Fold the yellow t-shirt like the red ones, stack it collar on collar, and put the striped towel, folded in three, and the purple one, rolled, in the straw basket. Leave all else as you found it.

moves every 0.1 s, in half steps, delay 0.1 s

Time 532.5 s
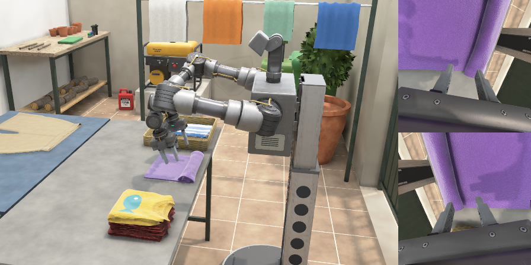C522 R482709738529595489406530515043e498617792 L472709692530595501594470482044e471617637

R514500498505502530500 L512498498505498530500
R516500497505502530500 L516500497505498530500
R520502497505502530500 L520502497505498530500
R522502496505502530500 L524502496505498530500
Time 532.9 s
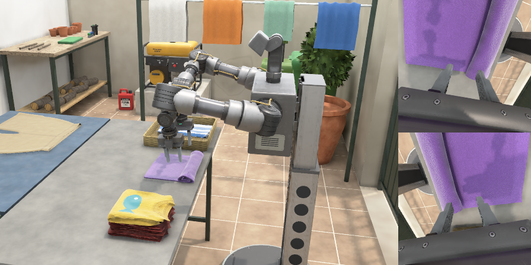C522 R485709737508599492402509517046e500615795 L475709692509599505598492482047e471614632

R526504496505502530500 L526504496505498530500
R526506496505502530503 L526506496505498530503
R526506496504502526500 L526506496505500528500
R522506496504502522500 L524506496504500524500e504488534
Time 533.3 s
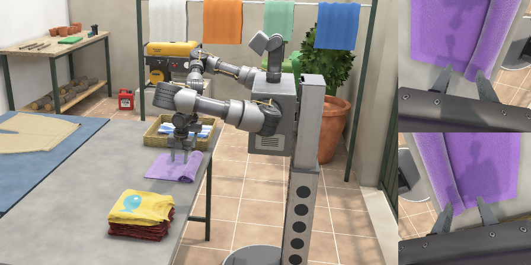C522 R490710736486599496403487518049e499614793 L480710691488599509598513484047e471613634

R518504497503500518500 L516504497503498516500e503492528
R512502498502500512500 L510504498502498510500e502496522
R506502499 Le500502510
hold
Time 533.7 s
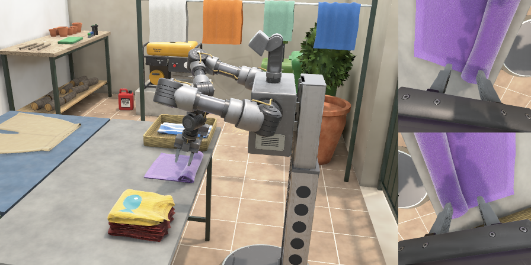C522 R493710736475597498405476519049e498614788 L483711690477597511596524485050e472612639

hold
hold
R504500499 L506500501500500500497
R508500497500500500491 L510500500500500500491
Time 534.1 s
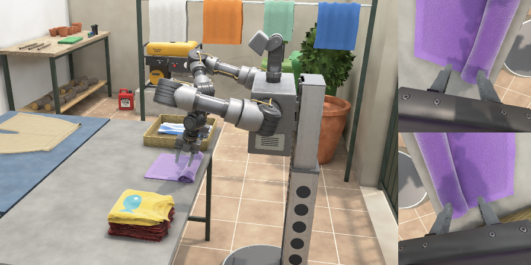C522 R493711736475597498405476519049e498614788 L483711691477597511596524485050e472612639

R513502496500500498500 L518500501500502498500
R519504493500500498482 L525502502500500498482
R523506492500500498500 L529506505500500498500
R525508492500498498489 L531510505500500498491
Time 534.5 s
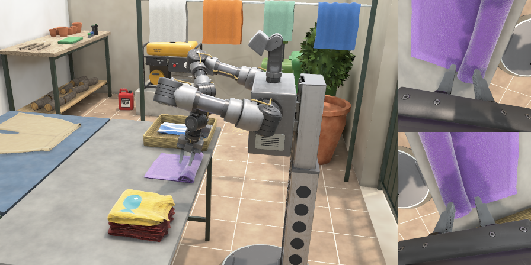C522 R496711735476597498405477519031e497614786 L487711691478597511596523485032e472612643

R521512492 L529510503499500496500
R519514493500500498491 L525512502499500496491
R515514493499500496500e496508489 L518514501
R511516496e496510490 L514518500498502498500
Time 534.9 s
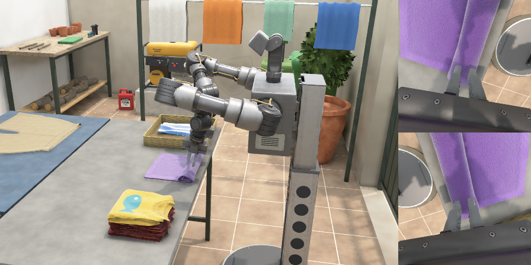C522 R500714733478597497404478518013e496616783 L493714692480597511596521485014e472615646

R508522499499500496500 L510522500497502496500
R508528499 L506526501499500496500
R506530499499500496500 L504530499499500496500
R504528499499500496500 L504530497499500496500
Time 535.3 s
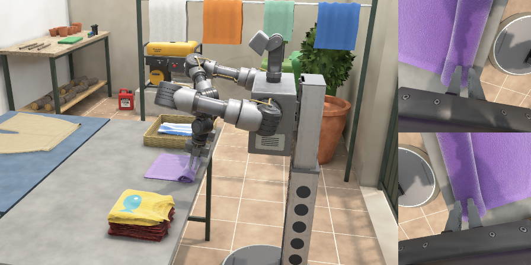C522 R502719733480598497404481518013e495621783 L495719692482598510597519484014e471620648

R498518500499500494500 L498520498499500496500
R490508502 L492506501501500494500
R480500503497500494500 L481498505501500494500
R472498505499498494500 L472498505499500494500
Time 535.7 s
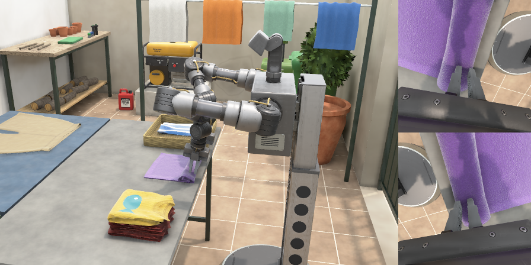C522 R501722733483599496403484518013e495624786 L494722692486599510597515484014e470623644

R468496505499498494500 L468498505499500494500
R468498505499500494500 L468498505499500494500
R470498505499500494500 L470498505499502494500
R470498505499500494500 L470498505499502494500e500494486
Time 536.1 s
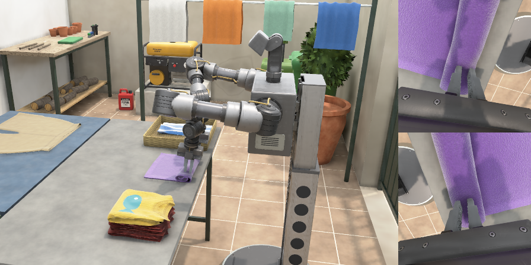C522 R495722734488599495402489518013e496624791 L488722693490599509598511483014e470623639

R470498505 L470498505499500496497
R472500505499500496500 L472498505499500496509
R474500504499500494500 L472500505499500494500
R472498505497500494500 L472500505499500494500
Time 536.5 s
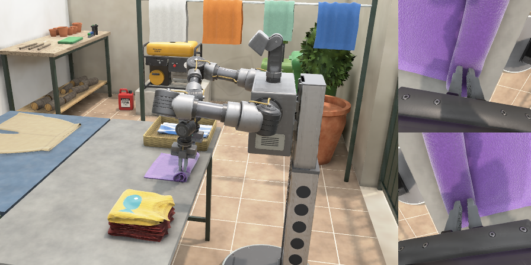C522 R489721735492600495402493518013e497625793 L482721694494600508598507483013e470623637

R470500505497500494500 L472500505499500496500
R472500505499500496500 L472500505499500496500
R472500505499500496500e499496496 L472500505499500496500
R472498505499500496500e499494494 L472500505499500496500
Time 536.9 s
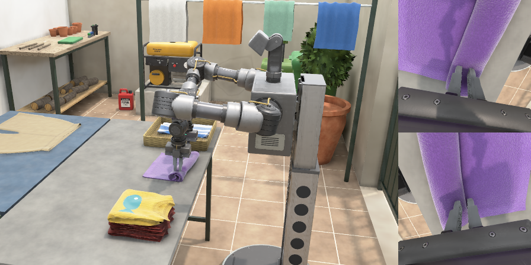C522 R483721736496600493402497518013e497625794 L476721695498600507598503482013e470623637

R474500504499498496500 L474500504499500496500
R478500504499498496500 L478500504499500496500
R484500503 L484500503
R490500502 L490502502
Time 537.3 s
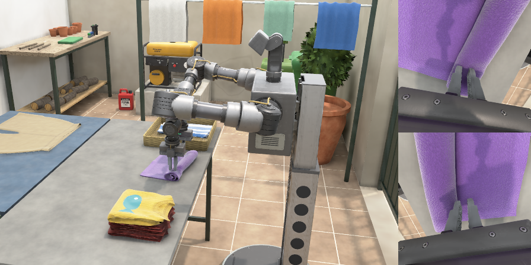C522 R478721737499600493401500517013e497625793 L471721696501600507598500482013e469623637

L496502501500500500500
hold
hold
hold
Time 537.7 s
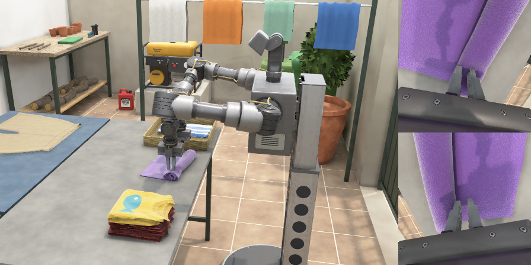C522 R477721737499600493401500517013e497625793 L470721696501600507598500482013e469623637

R502494500500502500500
R504488497500506500500
R506478497502510500500
R511474496502514500500
R519476493500512500500
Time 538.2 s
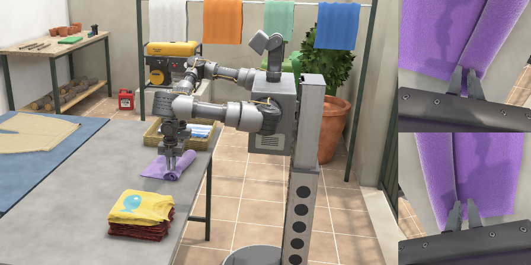C522 R478718737498600494402500522013e497622793 L470721696501600507598500482013e469623637

R527484489500510500500
R536490488
R544494484
R544496484
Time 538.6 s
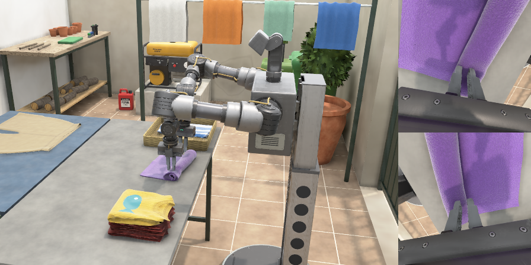C522 R484715735498600494404500528013e497621793 L470721696501600507598500482013e469623637

R540500485e498492488
R531510489e496502490
R521520492500500498500
R513528494
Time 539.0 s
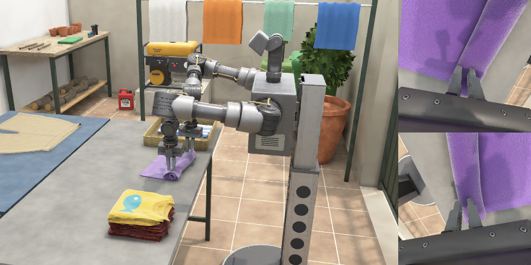C522 R491716732498600494404500528013e497622791 L470721696501600507598500482013e469623637

R508534497
R504528499
R502520500
hold
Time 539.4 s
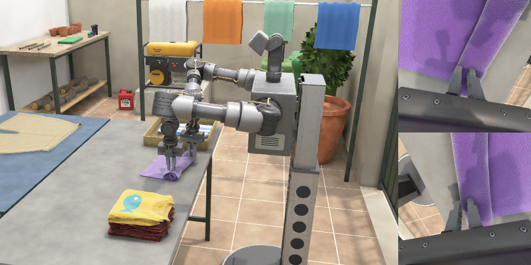C522 R493722731498600494404500528013e496626790 L470721696501600507598500482013e469624637

hold
hold
L500496500500502500500
L500490500500504500500
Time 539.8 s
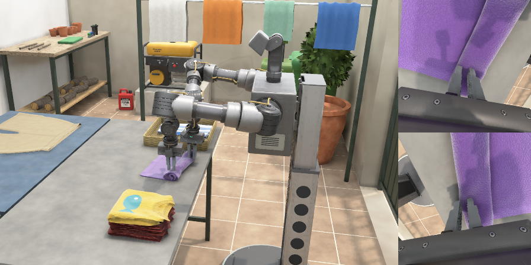C522 R493722731498600494404500528013e496627790 L470721696501600507598500482013e469623637

L502480500500508500500
L506474501500512500500
L515476504500512500500
L525482504500510500500
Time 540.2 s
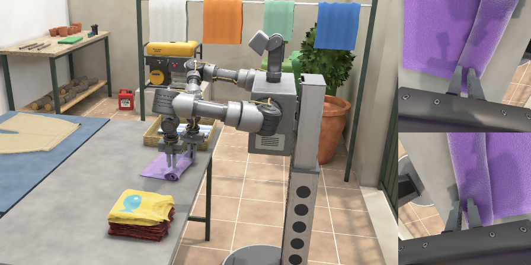C522 R493722731498600494404500528013e496627790 L471717696502600507597500475013e470620637

L533488504500506500500
L539494505e501492508
L531506505e502496514
L519518503e500508510
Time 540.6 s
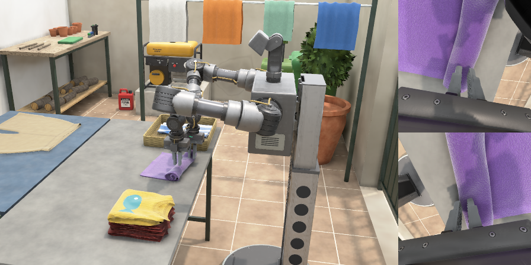C522 R493722731498600494404500528013e496627790 L478715697502600507596500472013e470618638

L511528502
L506532501
L502528500
L500518500
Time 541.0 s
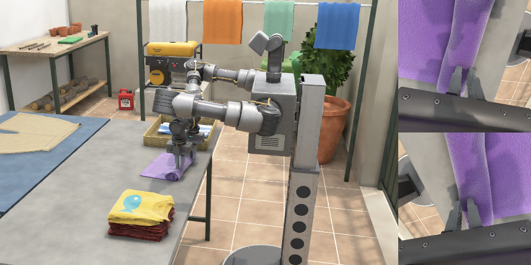C522 R493722731498600494404500528013e496627790 L480721697502600507596500472013e470623640

L498508500
hold
hold
hold
R496502503 L498500502
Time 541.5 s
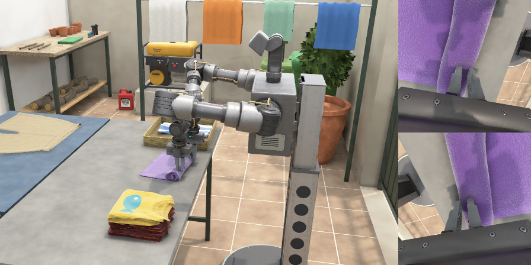C522 R493722731498600494404500528013e496627790 L480722697502600507596500472013e470624640

R494502503 L494500503
R489502506 L489500504
R483504507 L483500505
R477504508500500500500 L477502506
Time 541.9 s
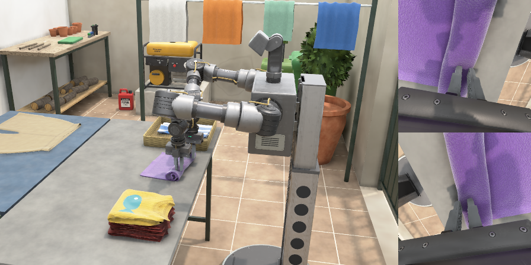C522 R491722732498600494404500528013e496627791 L478722698502600507596500472013e470624640

R473502509 L475502506
R473500509 L475500506
R471500509 L475500508
R473502509 L475500508
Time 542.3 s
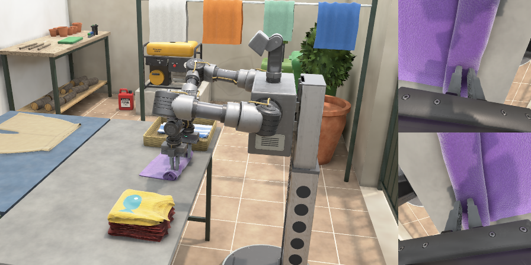C522 R485723733498600494404500528013e496627792 L473722699502600507596500472013e470624641

R473502509 L475500508
R473502507 L473500507
R473500507e500494500 L473502507
R473500507e500492498 L475502506
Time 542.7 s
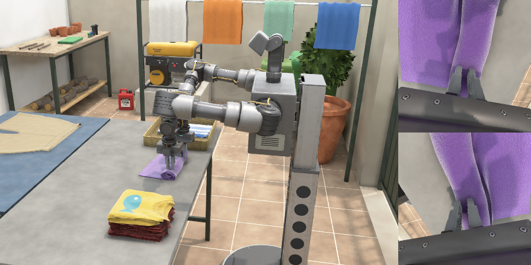C522 R480723735499600493404500528013e496627792 L467722701502600507596500472013e470624642

R471500509 L475500508
R473500509 L473500509
R473500509 L473500509
R471500507 L475500506
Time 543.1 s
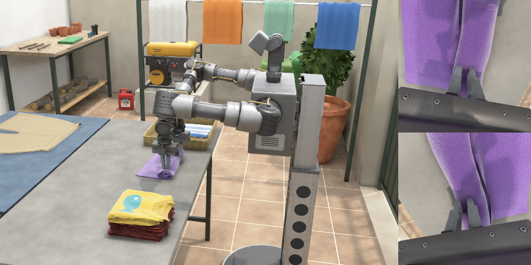C522 R474723737498600494404500528013e496626792 L462723702502600507596500472013e470625644

R473502507 L475500506
R477502506 L477500506
R479500506 L479500506
R485500505 L487500504
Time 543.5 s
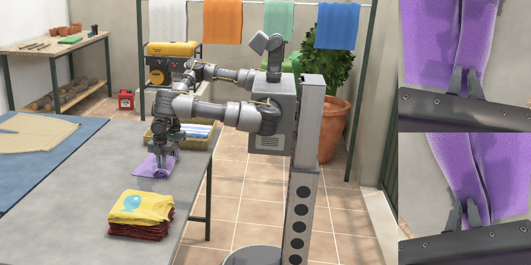C522 R469723738498600494404500528013e496626791 L457722704502600507596500472013e470625646

R490500502 L492500503
R496502501 L496500501
hold
hold
R500500500
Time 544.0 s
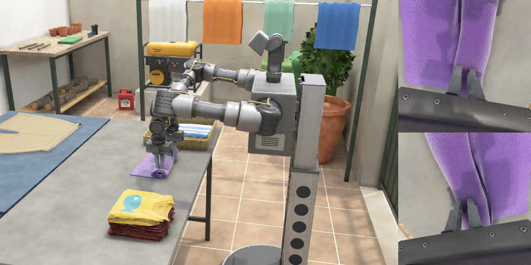C522 R468723738498600494404500528013e496627791 L456722704502600507596500472013e470625647

hold
R500496500 L500494500
R500490500 L500488500e503484504
R502480500 L500478500
R504472501500498502508 L502474500500500500508
R507468505502496510500 L506470497501494508500
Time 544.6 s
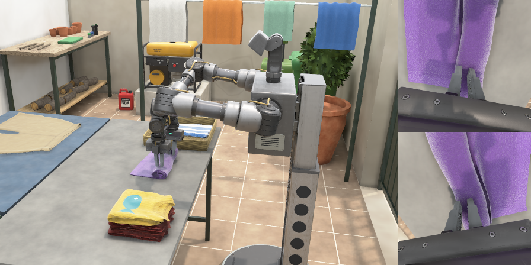C522 R468720738498600493404500528013e497624791 L456719704502600507596500473013e471622646

R510470508505492515516 L511472492503490516516
R512474510506488521500 L520476486504486522500
R514480512508488523510 L526482485502486524507
R514490508506492525500e505482503 L528492487502488526500
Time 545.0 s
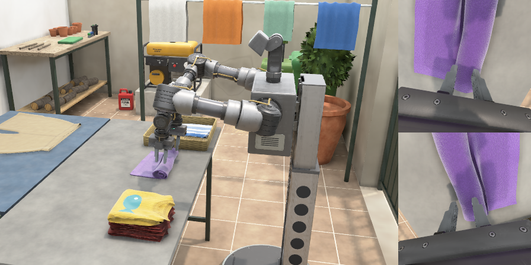C522 R470714740487599496403488521035e499619795 L459714702490599508597512480035e471618642

R513498504506498525505e501484494 L527498493504494526505
R514504498504500524500e496498489 L526504496504498524500
R513506496504500522500e494506487 L524506496504498522500
R510506496503500516500e494506487 L518506497503498516500
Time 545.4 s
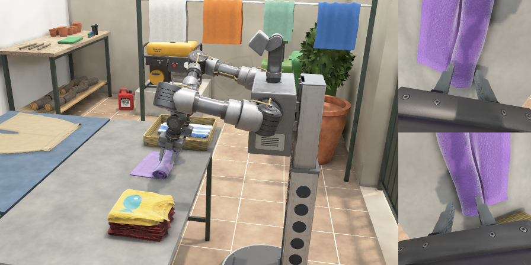C522 R473714741470595500406470518042e498618793 L464714701472595510594530485041e471616643

R506506501502500510500e496504489 L512506498502500510500
R502504502
hold
hold
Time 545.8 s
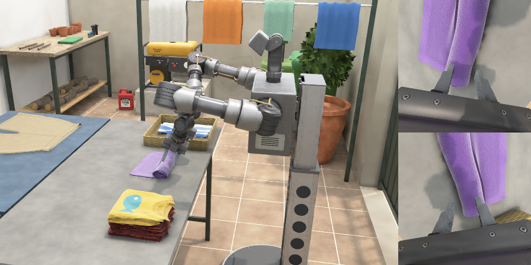C522 R474715740463593501408464518042e498618792 L466715700466593511592536486041e471617645

hold
R498502500 L502504500
R494506501 L502508500
R490514502502502500500 L500516500
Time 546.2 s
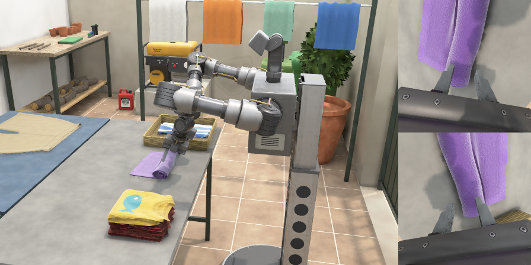C522 R473715740464593501408464518042e498619792 L466715700466593511592536485041e471618645

R488522502 L500522498
R486528502 L500528498
R488530502 L500532498
R492530503 L498532500
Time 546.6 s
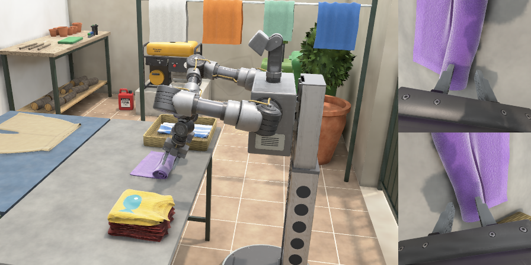C522 R471721741464593502408464518042e497624791 L466721700466593511592536485041e470622645

R494526501 L498526500
R498520500 L498518500
R500512500 L500512500
L500506500
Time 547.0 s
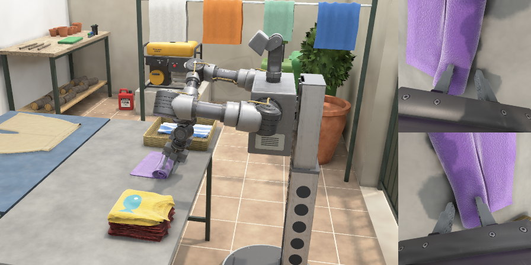C522 R470725741464593502409464518042e496627792 L466725700466593511592536485042e470626646

R500502500
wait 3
L500502500
R500502500
R500504500
R498504500 L500504500
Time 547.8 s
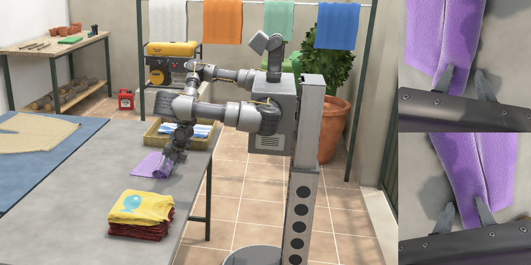C522 R470726741464593502409464518042e496628792 L465725700466593511592536485042e470626646

hold
R500502500500500500491 L500502500500498500491
R500502500501500508500 L500502502501498508500
R500502498503500518481 L500502502503498518481
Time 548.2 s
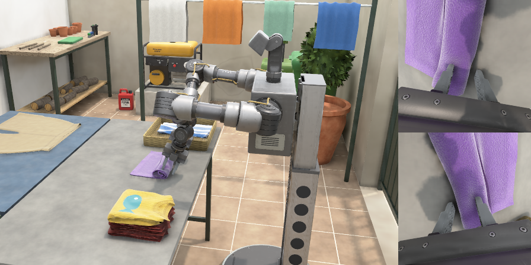C522 R470726741463593502409463518042e496628791 L465726700465593511592537486035e470627647

R500502498504500522500 L502504502502500524500
R502504500504500522490 L500504502504500524490
R500506500503500516490 L500506500503500516490
R500508500501500508491 L500506500501500508493
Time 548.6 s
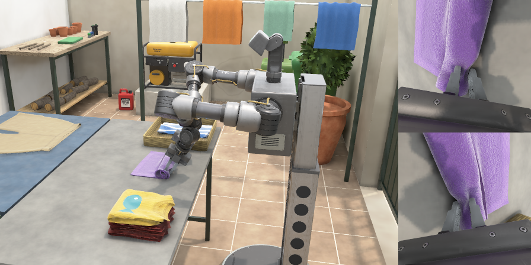C522 R470726741450586504415450517018e495630787 L466726700451586513585551488015e471629653

R500508502501502504491
R500506502500502500492 L498504500500500502497
hold
hold
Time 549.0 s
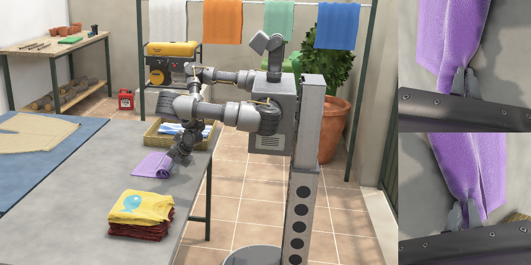C522 R470726741447585504417447518014e494631786 L466727700449585514584553488005e471629654

hold
R500506502 L498500500
R503502504 L498498500
R509498503502500498500 L500496500500500498500
R514496502 L504494499
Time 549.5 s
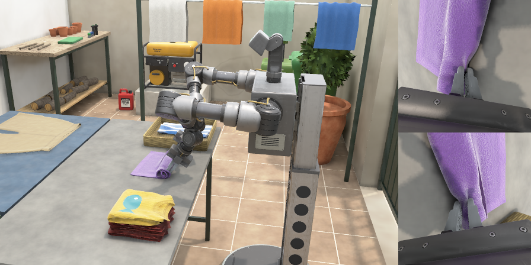C522 R471725741447585505417447518013e494630786 L466726700449585514584553488005e471629654

R522496500 L510492496500500498500
R526496498501500496500 L517494495
R530498497 L522494496497500496500
R532498497499500496500 L524496496
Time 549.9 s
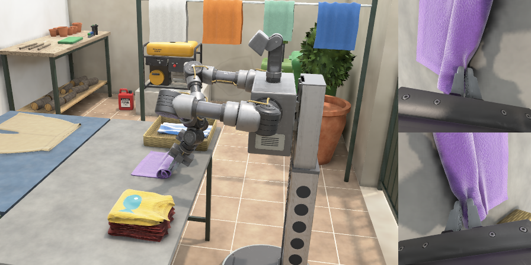C522 R475724740448586505416448517012e494629783 L469725700450586513585551488005e471628655

R534498496499500496500 L524496496499500496500
R534498494499500496500e495482468 L524498496499500496500
R532500495501500494500e496472466 L526498496499500494500
R532500495501500492500e498474476 L526498496499500494500
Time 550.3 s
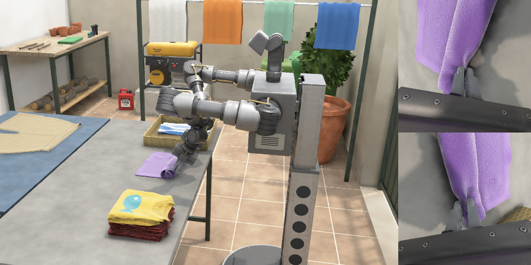C522 R482724739451587504415451517011e493625778 L474724699453587513586549487005e472626657

R532500497499500492500e500486488 L526498496499500492500
R530498497499500492500e500490490 L524496496499500492500
R530500497499500492500 L524498496499500492500e506486509
R528498495499500492500 L523498494497500492500e506478513
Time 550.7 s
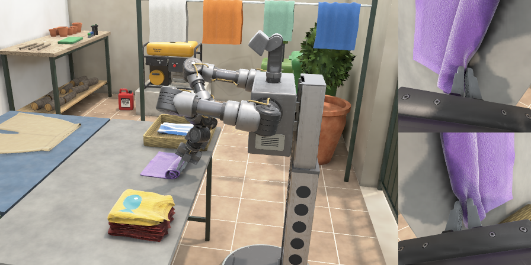C522 R488723738455589504412455518011e493623775 L479724698457589512589544487005e473625658

R528500495499500492500 L522500496499500494500e507482515
R524500496499498494500 L520498497499500494500e506484511
R516502497499498496500 L514500498e503488506
R510502498499500496500 L508500499
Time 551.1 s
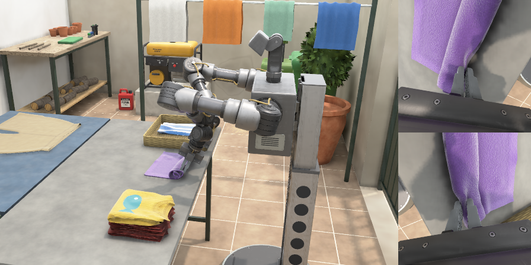C522 R493723737459591502411459517011e493622774 L483723697460591512590541486005e474621660

L504500499500500498500
hold
hold
R504500499499500496500 L502498500499500496500
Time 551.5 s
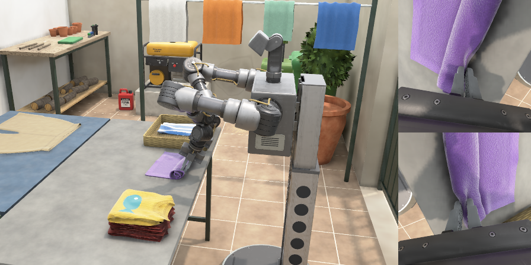C522 R493723737459591502410460518011e493622774 L484723697461591512591540486005e474621660

R506498499499500492500 L506496499499500492500
R510494496498500486500 L510494498498500488500
R513490496495498481500 L513492496499502482500
R514490498494498477500 L513488496498502476500
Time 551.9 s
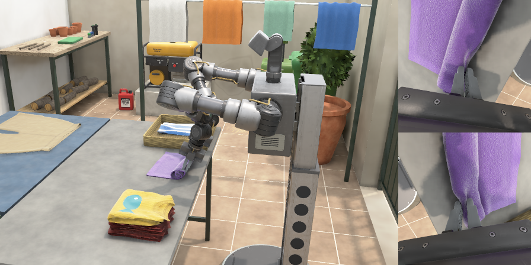C522 R495722737468595501407468518011e494621780 L485722697469594511593532486005e473620655

R510488498494498475500 L512488498497502472500
R506488497493498473500 L508488499497502470500
R502488498493498471500 L502488500497502470500
R498490500493500471500 L498488500495502470500
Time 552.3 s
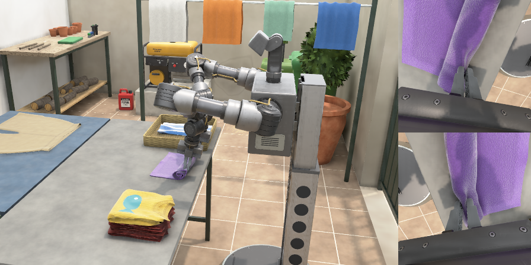C522 R497720736486599496402487518011e497619790 L487720696489599509598512484005e471619644

R494490501495498472500 L496488501495502472500
R492490501495498472500 L494488501495502472500
R492488501495498470490 L492490501495502470500
R490490502495498470500 L490492502495502470500
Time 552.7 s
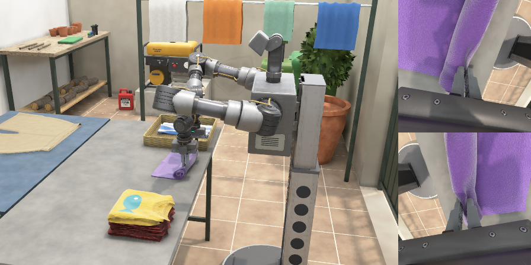C522 R495718737507599492402508517010e499620795 L486717697509599505598492482005e470619640

R488492502495498470500 L488494502495502472500e500500502
R486496502495498472500e496502490 L486496502495500472500
R486498502495498472500 L484498503495502472500
R480500503495498472500 L480502503495502472500
